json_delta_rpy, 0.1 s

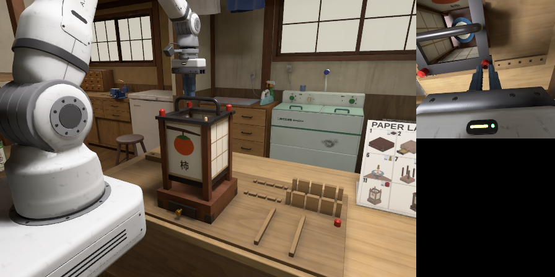R 562 49 362, 0 0 -100, 5 100 0, 11. Base. Camera -166 -444 482, 83 48 -30, 50 -87 -2

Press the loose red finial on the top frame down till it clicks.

{"arm": {"grip": 0.00}}
